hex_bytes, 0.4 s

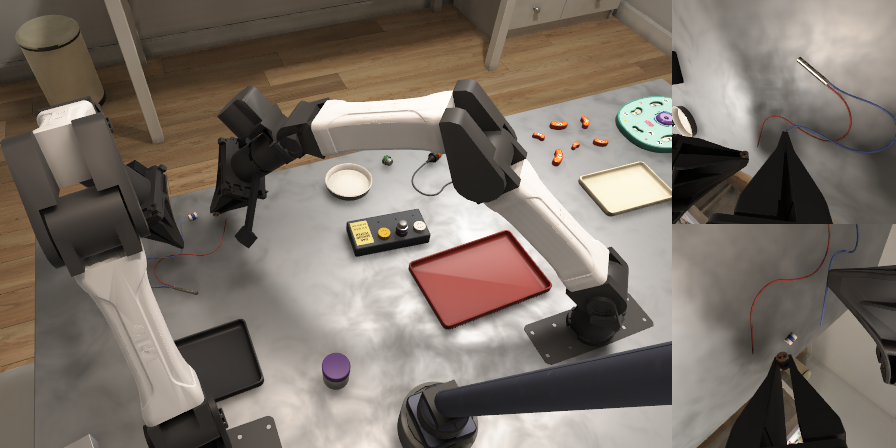R -197 670 591, -66 72 23, -75 -60 -29, 11. L -250 668 516, 49 86 15, -86 50 -7, 0. Camera 719, 1 77 64, 100 -1 0

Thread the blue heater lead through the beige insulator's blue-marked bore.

72A85F8A8734769A83E6287771686E91581C835FFF
